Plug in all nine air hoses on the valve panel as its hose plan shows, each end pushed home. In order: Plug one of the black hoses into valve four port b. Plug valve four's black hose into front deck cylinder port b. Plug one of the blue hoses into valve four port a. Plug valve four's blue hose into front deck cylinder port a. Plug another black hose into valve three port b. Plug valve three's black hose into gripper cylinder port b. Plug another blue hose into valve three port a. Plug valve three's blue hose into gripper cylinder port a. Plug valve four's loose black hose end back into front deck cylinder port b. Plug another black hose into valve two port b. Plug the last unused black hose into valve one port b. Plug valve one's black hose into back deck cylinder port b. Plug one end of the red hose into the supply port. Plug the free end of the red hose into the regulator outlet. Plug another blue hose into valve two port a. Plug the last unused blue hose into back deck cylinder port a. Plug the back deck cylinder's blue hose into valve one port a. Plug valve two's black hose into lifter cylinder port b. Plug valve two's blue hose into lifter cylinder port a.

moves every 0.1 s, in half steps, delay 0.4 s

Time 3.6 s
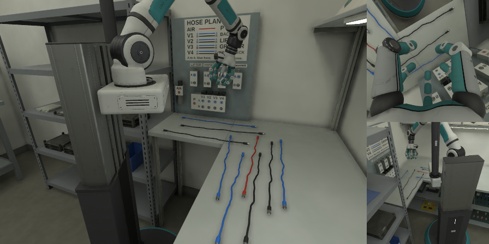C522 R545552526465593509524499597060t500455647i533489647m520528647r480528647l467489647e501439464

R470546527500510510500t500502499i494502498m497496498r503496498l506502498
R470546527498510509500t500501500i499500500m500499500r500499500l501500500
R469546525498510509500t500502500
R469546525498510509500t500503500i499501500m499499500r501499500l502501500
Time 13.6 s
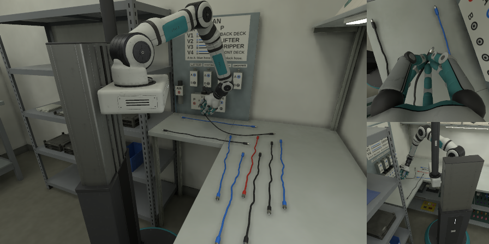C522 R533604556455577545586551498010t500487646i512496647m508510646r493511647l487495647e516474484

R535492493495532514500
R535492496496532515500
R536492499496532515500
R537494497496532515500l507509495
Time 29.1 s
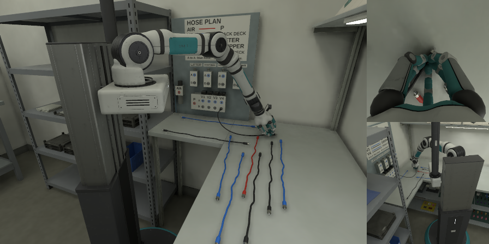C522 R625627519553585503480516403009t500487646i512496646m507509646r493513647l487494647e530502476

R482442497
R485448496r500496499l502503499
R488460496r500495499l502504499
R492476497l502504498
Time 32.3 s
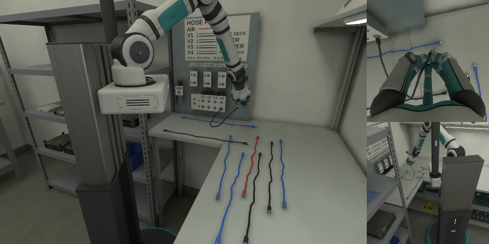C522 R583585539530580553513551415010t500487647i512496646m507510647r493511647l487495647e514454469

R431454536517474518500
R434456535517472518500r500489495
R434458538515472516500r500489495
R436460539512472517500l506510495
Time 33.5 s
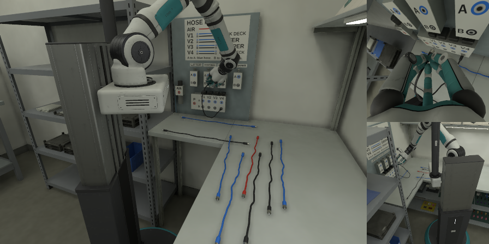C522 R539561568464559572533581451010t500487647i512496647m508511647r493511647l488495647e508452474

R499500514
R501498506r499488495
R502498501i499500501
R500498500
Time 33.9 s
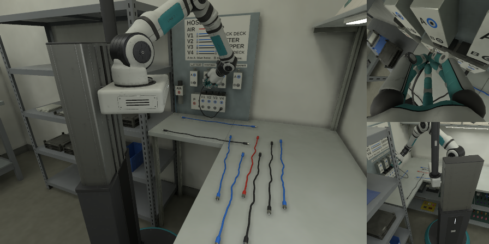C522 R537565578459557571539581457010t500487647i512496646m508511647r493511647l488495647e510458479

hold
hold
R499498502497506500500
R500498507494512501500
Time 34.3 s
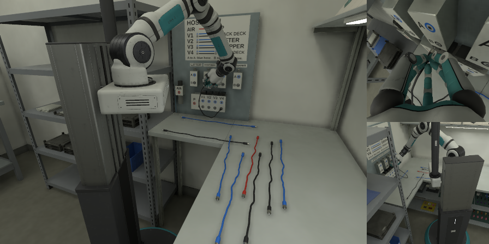C522 R538565580459557572539582457010t500487647i512496647m508511647r493511647l488495647e510460481

R501498508i500500499
R501498506l506511495
R500498503
R500498503r499487494l506512494
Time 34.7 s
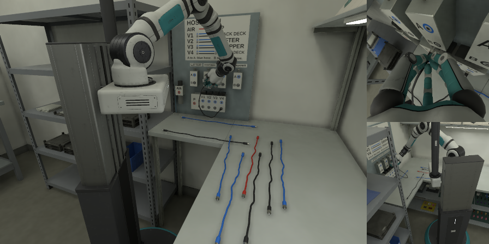C522 R538565581461558572537581455010t500487647i512496647m508511647r493511647l488495647e510460481

R499498504
R499498504501502498500
R497498500511512496500
R497496498519520492500
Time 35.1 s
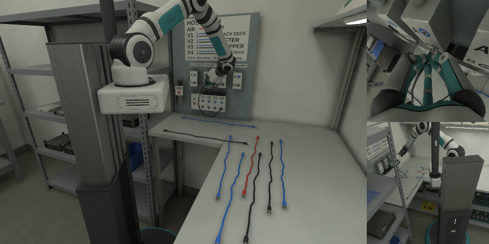C522 R539565582463558572536581453010t500487647i512496646m508511647r492511647l487496647e509460482

R495496496523524490500
R496498495523526490500r501486494l508511494
R498498496523526490500
R498498496523526490500
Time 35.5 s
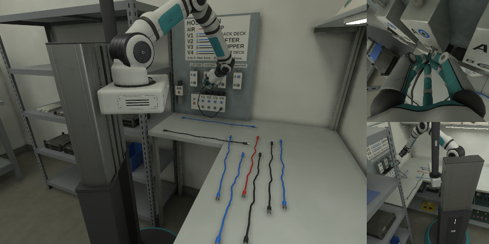C522 R539565583468555577535582456010t500487647i512496646m507511647r491511647l487496647e509460481

R497498498524528488500r502485493l509510494
R497498498524528488500
R498498499524526488500r503485492l510510493
R500498500523524490500
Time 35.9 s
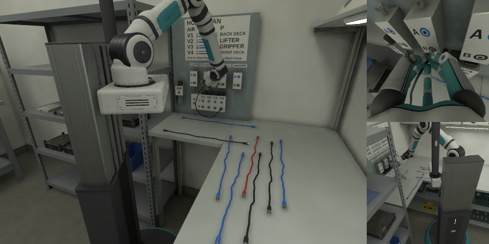C522 R538565582490541591533587464011t500487647i512496646m507511647r491511647l486497647e505456481

R503498500515518494500r503485492
Rr503485492l510509494
Rl510509494
Rr503484492
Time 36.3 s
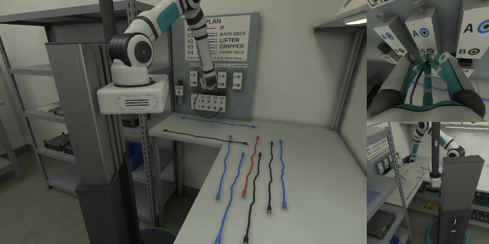C522 R538565581510526596534590472011t500487647i512496646m507511647r491511647l486497647e503458485

R502494504
Rl510509494
R502492507
R506492512
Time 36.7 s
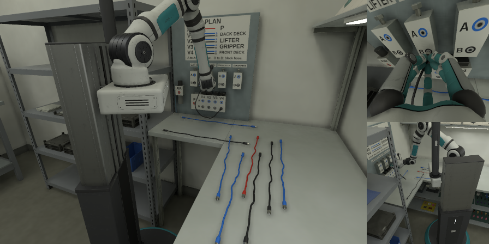C522 R538565581513524596534590473010t500487647i512496646m507511647r492511647l488497647e503459486

R509492514l509509494
R510492517r501484492
R510492520
R512492521r500484492
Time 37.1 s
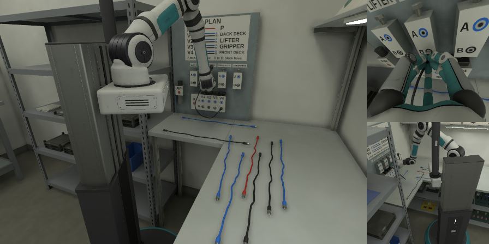C522 R538565582513524596534590473010t500487647i512496646m508511647r494511647l488497646e503459486

R510494517
R511490516l508509494
Rr499483492
hold
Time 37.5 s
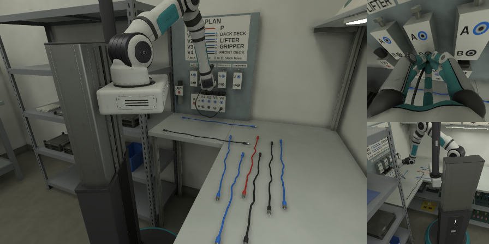C522 R539565583513524596534590473010t500487647i512496646m508511647r494511646l488496646e503459486

R510490517r499483493
hold
Rr499483493l509509495
R508492513
R504494508r499483493
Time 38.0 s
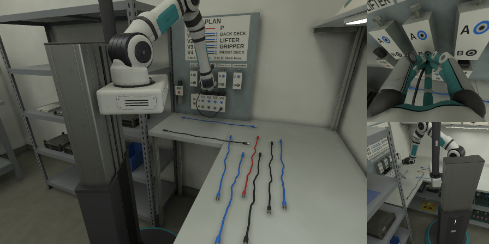C522 R539565583512525596534590472010t500487647i512496646m508511647r493511646l488496646e503459486

R500496503
R497496498r498483493l509510495
R496496495
R498496493l508510495
R498498493r496483493
hold
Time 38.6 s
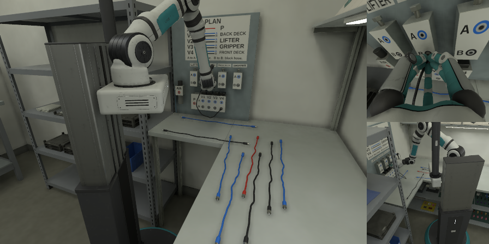C522 R539565583513524596534590473009t500487647i512496646m508511647r494510646l488496646e503459486

hold
Rr496484493l507510494
hold
Rr495484493
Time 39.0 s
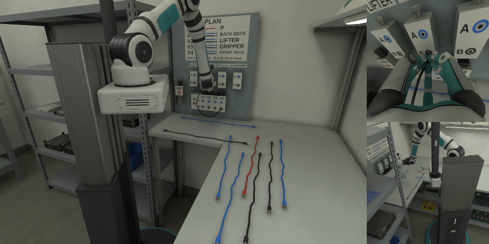C522 R538565582513523596534590474009t500487647i512496646m508511647r494510647l488496647e503459486

R497496498t500499499i501500500m500501499r494486493l506510494
R500496500t500495499i505499500m502504499r492489493l502509494
R503494500t500492500i508497500m504506500r489493494l498508495
R503494500t500490500i510496500m506508500r487498494l493506496
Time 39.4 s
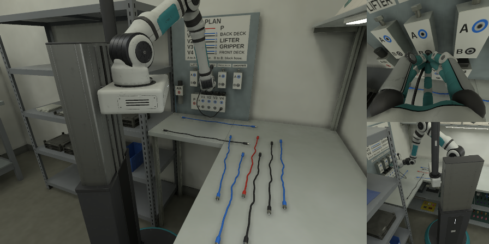C522 R538565582513523596534590474009t500487647i512496646m508511647r493509647l488495647e503459486

R502494497t500489501i511496501m507509501r485502496l490504497
R501494496t500490500i510497500m507509500r485505496l489501497
R501492496i507498500r488506498l490500498
R499494494r491507500l492499500
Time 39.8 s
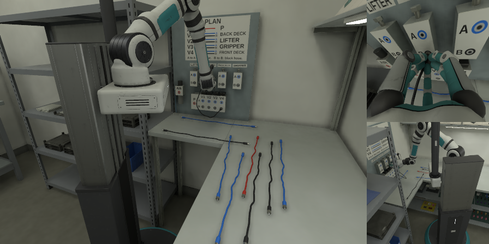C522 R539565582514523596534590474019t500481647i517495646m510515646r489511645l483496645e503459486

R499494494r495506502l494498501
R501492496r501505504l499496503
R502492497r507504504l502495503
Rr508503503l503496503
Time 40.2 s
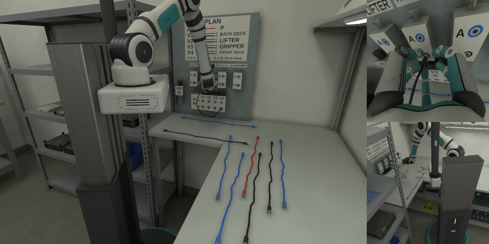C522 R541564582514523596534590474043t500470647i528491646m517524646r476517641l472497642e503458485

Rr507501502
hold
hold
hold
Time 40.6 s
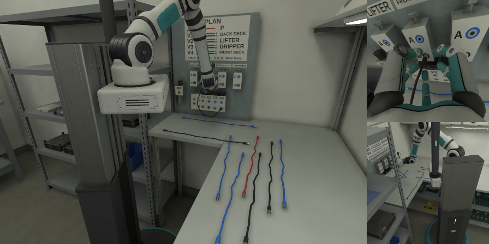C522 R541563582513523596534590474047t500470647i529491646m518525646r477524645l469492646e503458484

R501488478500502500500
R507476460499506502500
R517458448495510506500
R528446446492514514500
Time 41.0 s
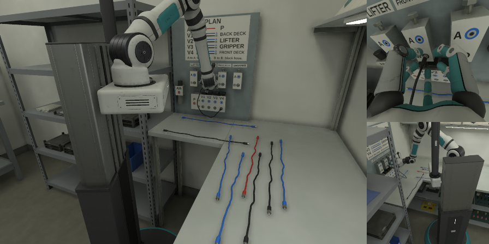C522 R541563582513523596534590474045t500470647i529491646m518525646r482525647l471491647e503458484

R538438459490518520500
R543436475489520524500
R542448487490522527500
R540462490488522526500
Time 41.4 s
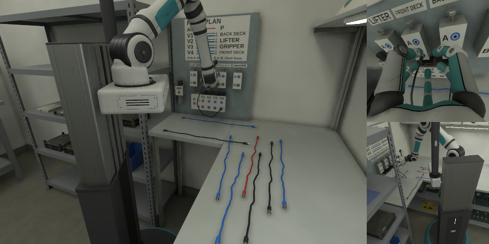C522 R546555572519527594527591468045t500470647i529491646m518525646r482525647l471491647e501448476

R534482491488522526500
R532498491488524526500
R529512491488524523500
R527518490486524522500
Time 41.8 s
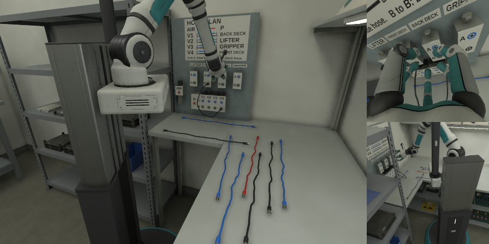C522 R556545568527540588503591458045t500470647i529491646m518525646r482525647l471491647e496438468

R526524489486526522500
R526528489487528520500
R524534488487528520500
R521536488487528520500
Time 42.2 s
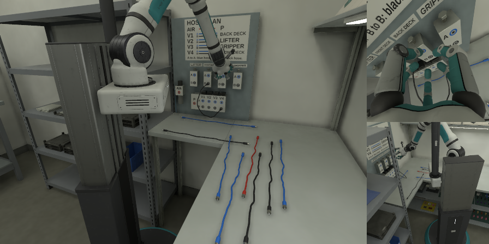C522 R562547567533552579481585452045t500470647i529491646m518525646r482525647l471491647e495437467

R523538490487528518500
R523542490488530516500
R523544490489530514500
R523546490488532513500
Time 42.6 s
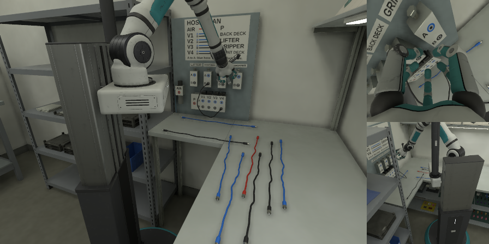C522 R569556564538567563454573450045t500470647i529491646m518525646r482525647l471491647e497441471

R521546488488532513500
R523546490488532509500
R523546490490534507500
R523546490489536504500
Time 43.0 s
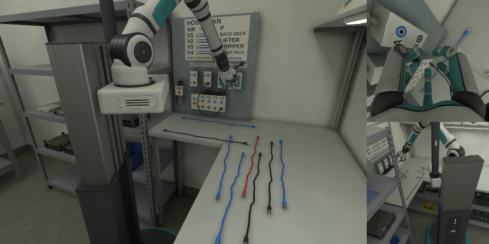C522 R575567562543577547434562457045t500470647i529491646m518525646r482525647l471491647e500447477

R521546488490536503500
R521546488492534501500t500502500i499500500m499499500r501498500l502501500
R523546490493534500500t500501500
R522548491492536497500t500505498i495502498m496495498r504495497l506502497
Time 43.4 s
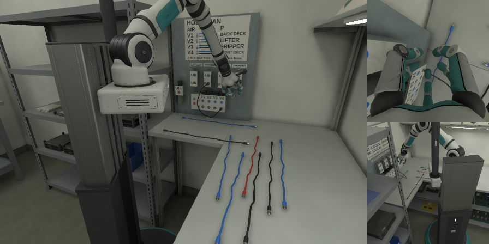C522 R581578559547583528421554471045t500470647i529491646m518525646r482525647l471491647e503456483

R520548490494536495500t500501500i499500500m500499500r501499500l502500500
R518546489496534492500m500499500r501499500l501500500
R517536490496528492500t500502499i497501499m498497499r502497499l504501499
R513528492498522493500t500501501i501500501m500500501r500500501l500500501
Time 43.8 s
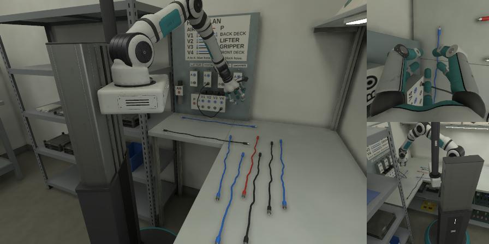C522 R586589557552585509416553491041t500471646i527491646m517523646r483523646l473492646e506469490

R508518493499516494500t500501500i499501500m499499500r501499500l501501500
R502512494499510494500t500504499i495502498m497496498r503496498l505502498
R500504497500506497500t500499500i500500501m500501500r499501500l499500500
R498500499
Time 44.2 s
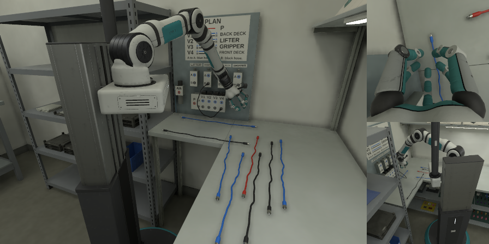C522 R591598555557582495418557508035t500474646i525492645m516521646r485520646l476492646e508481495

hold
Rl498499501
hold
hold
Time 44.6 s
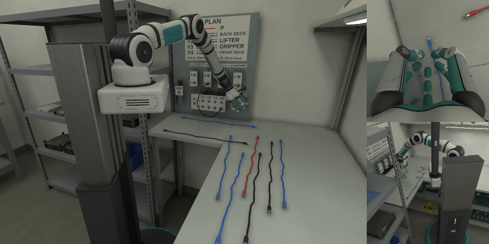C522 R591600555558581491420559512035t500474646i525492646m515521646r485520646l476493646e508485496

R509510494t500503500i498501499m499498500r501498500l502501500
R522526494500500503500t500503499i495502498m498497499r502497499l504501499
R535542493498498506500t500501500i498501500m500500501r500500501l501500500
R544550491500498507500t500501500i499500500m500500501r501500500l501500500
R548558489501498506500t500503499i496501498m498497498r503497498l505502498
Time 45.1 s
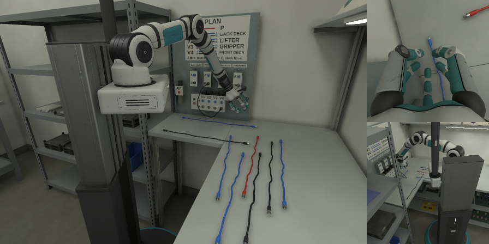C522 R592601554558581491420559512038t500473647i526492647m516522646r484522646l475492647e508486496

R548560489502498504500t500501500i501500500m499499500r501499500l500500501
R538554489503498502500l499500501
R526542492504498501500
R514530495503498500500i501499501
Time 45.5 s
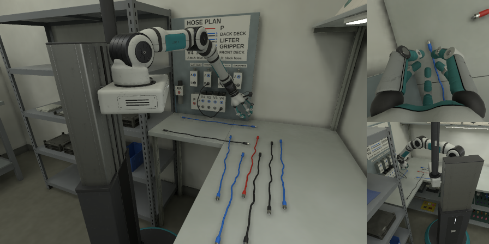C522 R601611553554584491417555511035t500475646i523493646m515521647r485521646l477492646e513497495

R505522496
R502514497
R500508497t500501500i499500500m499499500r501499500l502501499
R495504496i498501499m499498499r501498499l503501499
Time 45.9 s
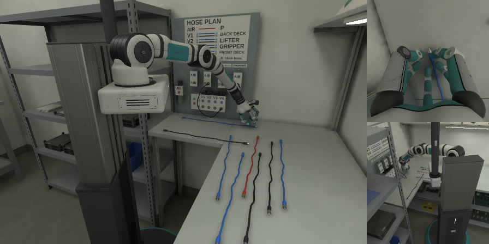C522 R609624552552585493416553510033t500476646i524493646m514520647r486520646l477493647e516518492

R494502498t500504498i493502497m496495497r504495497l508502497
R492504497t500505498i491503496m495494497r505494497l509503496
R492502497t500503498i494502497m497496498r503496498l506502497
R494500498t500503499i496501498m498497499r502497499l504501498
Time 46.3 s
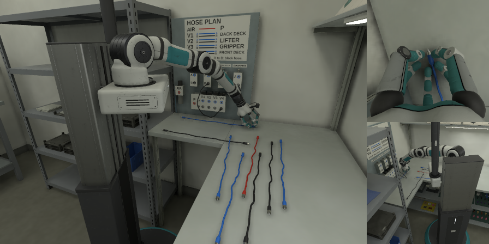C522 R609626552552585493416553510030t500477646i523492646m514519646r486518646l478493646e516522491

R494498498i498501499m498498499r502498499l502501499
R494498498t500502500i498501500r502498499
Ri498501500l502501500
Rt500501500m497499499
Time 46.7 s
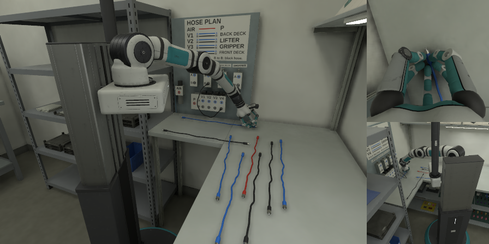C522 R609628552552585493416553510019t500481644i516495643m511513643r490513643l486495643e516522491

Rt500500501i501500501m498500501r501500501l500500501
Rt500501500i499500500m497499500r502499500l501500500
Rt500502499i498500499m497498499r503498499l502500499
Rt500503499i497501499r503497498l503501499
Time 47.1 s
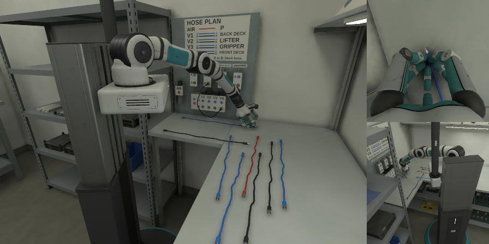C522 R608628552552585493416553510016t500483644i514496643m510512643r490512643l487496643e516522491

Rm497498498
Rr503498499
Rm496498499
Rt500496503i506498504m501505503r498505503l494498504
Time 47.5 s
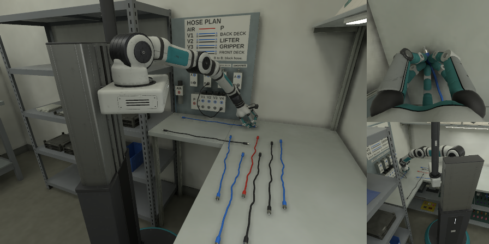C522 R608628552552585493416553510014t500484644i512496642m510511644r490511644l489496643e516522491

Rt500499503i503499504m499502503r500502503l497499504
Rt500500502m498501502r501501502l499500503
Rt500504500i498501501m498499501
Rt500501499i499501499m499501500r501501500l501500499
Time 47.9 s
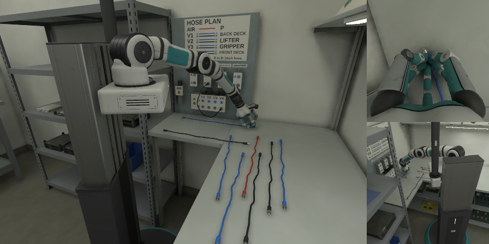C522 R608628552552585493416553510014t500485644i512496643m510511644r490511644l489496643e516522491

Rt500504498i494502497m496497498r504497498l505502497
Rt500506497i491503495m494494496r506494496l509503495
Rm494494496l508503496
Ri494502497
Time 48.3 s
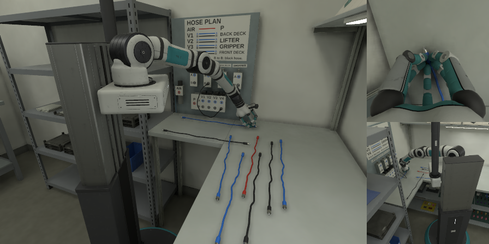C522 R608627552552585493416553510013t500486646i514495646m510511646r490511646l487496646e516522491

Rt500501500i498501499m496498498r504498498l503501499
R495496496t500496502i504499502m500503501r501501501l497499502
R495492496t500499501i500500501m498500500r502500500l500500501
R495488496t500501499i498501499m497498498r503498498l502501498
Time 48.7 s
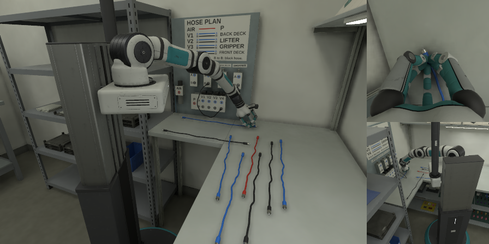C522 R608628552552585493416553510009t500488645i510497644m509509645r491510645l491497644e516522491

R494482498t500503498i496502497m495496497r504497497l504502497
R492472501t500499501i502500501m499501501r501501501l499500501
R489460502t500501499i498501499m497498498r503498498l503501499
R486450502t500505498i493502497m494494496r506494496l507502497
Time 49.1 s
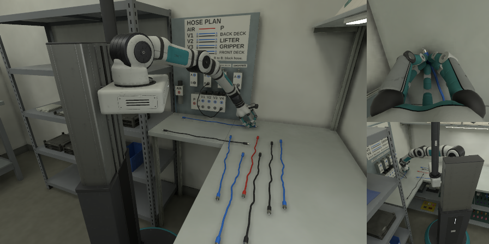C522 R608627552553585493416553510012t500487646i512496646m510511646r490511646l489496646e516520492

R486442502m493493495l508503495
R486446502
R489458502t500503499i496501498m495496497r505496497l505501497
R493476500
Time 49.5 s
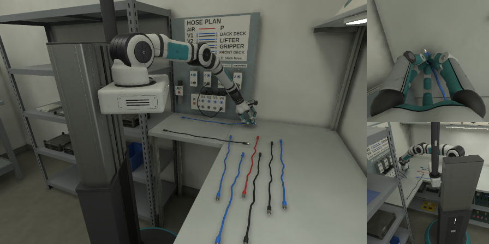C522 R606619553553585493416553510011t500487645i511497645m509510646r491510646l490497645e516510493

R497488498t500499501i503499502m500502501r501502501l496499502
Ri501500501m498500500r502500500l499500501
R497496498t500503498i496502498m495495497r505496497l505501498
R497496498t500500501i501500501m498499500r502499500l499499501
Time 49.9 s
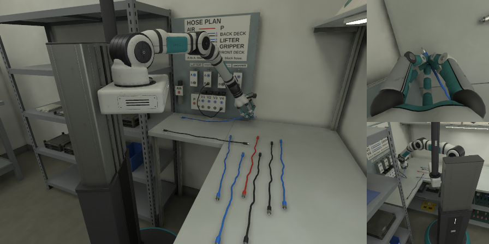C522 R604611554553585493416553510009t500488645i509497645m509510646r491510645l491497645e515501494

Rt500500501m498499500r503499500l498499501
Rm497500500
Rr504499499
hold
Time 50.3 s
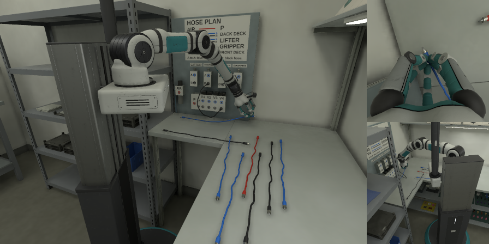C522 R604610554552585493416553510011t500488646i510497646m509510647r491511646l490497646e515500494

Rm496499498
Rm495498498r504498498
Rr505498498
Rm495498498
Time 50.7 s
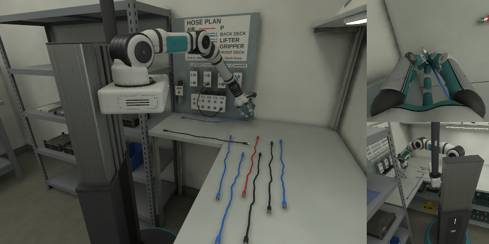C522 R604610554552585493416553510012t500487647i512496647m510511648r491511648l488496647e515500494

Rm495498497r505498498
Rm494498497
Rr506498498
Rr506498497
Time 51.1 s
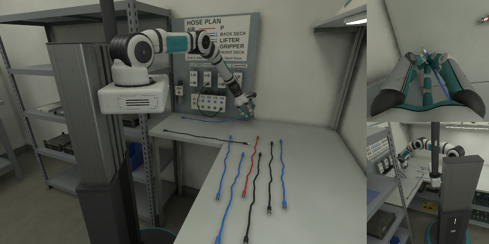C522 R604610554552585493416553510012t500487647i512496647m509511648r491511647l488496647e515500494

hold
Rm493498497r506498497
hold
Rt500501499
